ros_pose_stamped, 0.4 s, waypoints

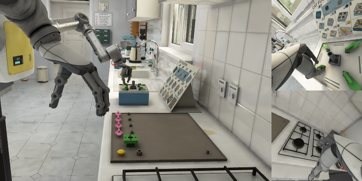R 548 -525 302, 0 0 -100, 98 -18 0, 104, tips 9 -10 133, 25 112 135, 6 113 135, -11 113 131. L 541 532 127, -3 5 -100, -59 -81 -2, 10, tips 16 -32 134, 17 -69 135, 7 -47 79, -11 -43 71. Base. Camera 712 -1043 479, -6 97 -25, 100 7 3
right_pose: {position: {x: 0.5475, y: -0.5250, z: 0.3025}, orientation: {x: 0.767, y: 0.642, z: 0.001, w: 0.001}}
right_gripper: {position: 0.1037}
right_thumb: {thumb_x: 0.0088, thumb_y: -0.0100, thumb_z: 0.1331}
right_index: {index_x: 0.0249, index_y: 0.1123, index_z: 0.1349}
right_middle: {middle_x: 0.0065, middle_y: 0.1127, middle_z: 0.1353}
right_ring: {ring_x: -0.0114, ring_y: 0.1131, ring_z: 0.1313}
left_pose: {position: {x: 0.5411, y: 0.5317, z: 0.1273}, orientation: {x: -0.951, y: 0.308, z: 0.020, w: 0.019}}
left_gripper: {position: 0.0096}
left_thumb: {thumb_x: 0.0156, thumb_y: -0.0324, thumb_z: 0.1340}
left_index: {index_x: 0.0167, index_y: -0.0689, index_z: 0.1352}
left_middle: {middle_x: 0.0069, middle_y: -0.0474, middle_z: 0.0793}
left_ring: {ring_x: -0.0108, ring_y: -0.0433, ring_z: 0.0710}
base: {forward: 0.0000, left: 0.0000, turn_left: 0.000}

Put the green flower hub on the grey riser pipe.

right_pose: {position: {x: 0.5469, y: -0.5252, z: 0.3026}, orientation: {x: 0.767, y: 0.642, z: 0.001, w: 0.001}}
right_thumb: {thumb_x: 0.0088, thumb_y: -0.0099, thumb_z: 0.1331}
right_index: {index_x: 0.0249, index_y: 0.1122, index_z: 0.1349}
right_middle: {middle_x: 0.0065, middle_y: 0.1127, middle_z: 0.1354}
right_ring: {ring_x: -0.0114, ring_y: 0.1131, ring_z: 0.1314}
left_pose: {position: {x: 0.5404, y: 0.5312, z: 0.1697}, orientation: {x: -0.951, y: 0.308, z: -0.002, w: -0.003}}
left_gripper: {position: 0.0094}
left_thumb: {thumb_x: 0.0154, thumb_y: -0.0325, thumb_z: 0.1340}
left_index: {index_x: 0.0166, index_y: -0.0686, index_z: 0.1351}
left_middle: {middle_x: 0.0069, middle_y: -0.0476, middle_z: 0.0794}
left_ring: {ring_x: -0.0108, ring_y: -0.0433, ring_z: 0.0711}
base: {forward: -0.0002, left: 0.0000, turn_left: 0.000}
